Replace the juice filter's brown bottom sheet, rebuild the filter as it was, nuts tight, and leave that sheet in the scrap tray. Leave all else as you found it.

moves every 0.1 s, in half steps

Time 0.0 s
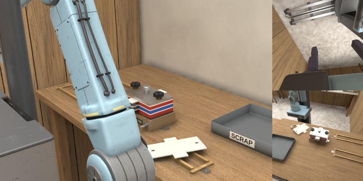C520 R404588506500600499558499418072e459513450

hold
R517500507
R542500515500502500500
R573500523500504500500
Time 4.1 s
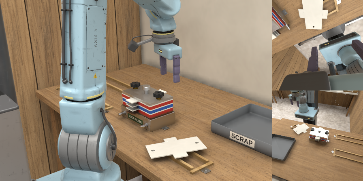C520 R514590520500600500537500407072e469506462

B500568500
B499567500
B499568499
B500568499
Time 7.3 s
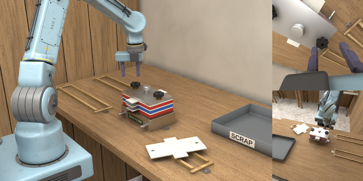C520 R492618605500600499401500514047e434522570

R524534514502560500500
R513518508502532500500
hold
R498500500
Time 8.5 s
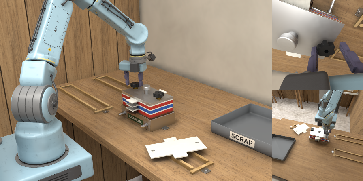C520 R494629607500600499409500542047e436529579

R500500500
hold
R500500500502500500460
R500500500502500500460
R500500500500500500460
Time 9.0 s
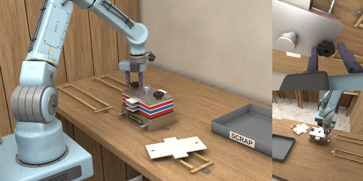C520 R494629607500600500409500542037e436529579

R500500500500500500463
hold
hold
R502500502500492500500
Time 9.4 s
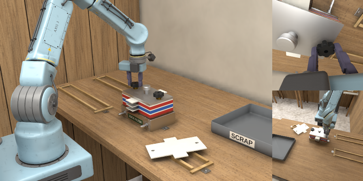C520 R494629607500600500409500542035e436529579

R503500509498452500500
R502500514498408500500
R499500518498386500500
R495500519498384500500
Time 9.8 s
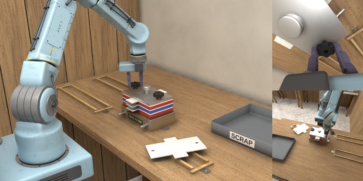C520 R494629609500600500401500488035e441528575

R491500519498382500500
R487500516500384500500
R484500514500382500500
R480500509498384500500
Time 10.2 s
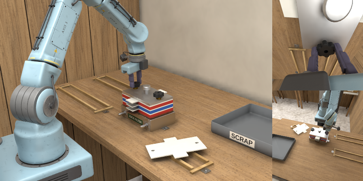C520 R493629613500600500446500416035e446526570

R479500507498384500500
R477500503498382500500
R476500496498384500500
R477500492498382500500
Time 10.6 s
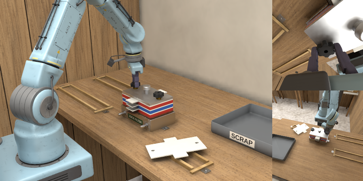C520 R489629613500600500531500405035e451524565

R479500489498384500500
R482500485498386500500
R487500482498384500500
R489500480498384500500
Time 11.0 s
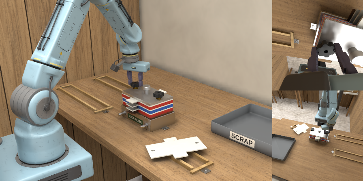C520 R486629611500600501593501463035e456523558

R493500479498386498500
R497500477498384498500
R503500478498386498500
R507500481498388498500
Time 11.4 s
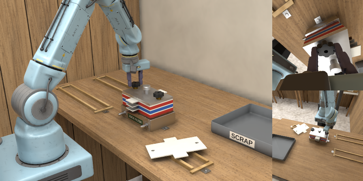C520 R486629608499600500593501537035e462523552

R511500483498390498500
R512502486500390498500
R516502490500388498500
R517502493500392498500
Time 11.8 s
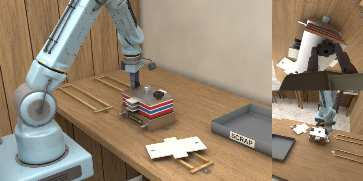C520 R488629605499600500526500597035e468525546

R513502496500422498500
hold
R502502498500494498500
hold
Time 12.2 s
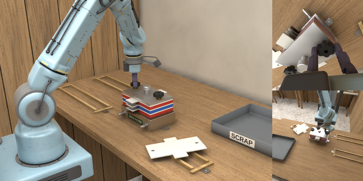C520 R490629605500600500491500600035e471526544

R502502498500500500512
R501502494500502500500
R499500492500508498500
R491498495500540498500
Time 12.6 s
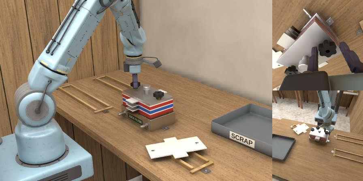C520 R490629604500600500493500600047e471526544

R484500498500580500500
R481500505500604500500
R480500509500610500500
R482500513500608500500
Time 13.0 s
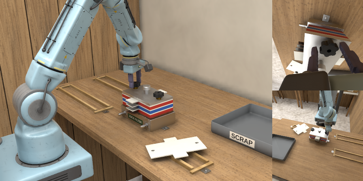C520 R486629604500600500559500581047e464523548

R485500516500610500500
R489500521500612500500
R494500523500614498500
R500498524500614498500
